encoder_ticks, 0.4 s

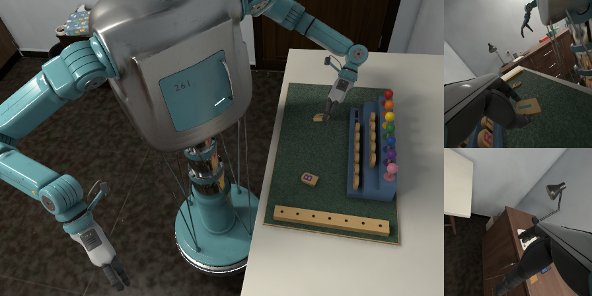R joints -30 69 19 126 48 -57 33, 366 -406 237, 0 0 -100, 100 0 0, 96, tips 15 -12 123, 21 106 124, 4 106 125. L joints -31 42 23 82 109 -78 -91, 200 416 82, -3 -37 -93, -60 75 -28, 19, tips 15 -23 125, 15 -70 126, 7 -43 66. Torso joints 465. Camera 861 -284 1086, -58 25 -77, 52 84 -12
1705,2833,2267,3486,2594,1401,2425,96,15,-12,123,21,106,124,4,106,125,1694,2521,2314,2979,3283,1158,1011,19,15,-23,125,15,-70,126,7,-43,66,465

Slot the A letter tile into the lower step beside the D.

1707,2834,2265,3486,2593,1401,2426,96,15,-12,123,21,106,124,4,106,125,1641,2349,2506,3024,3349,1200,697,4,17,-37,121,16,-55,123,7,-44,63,465
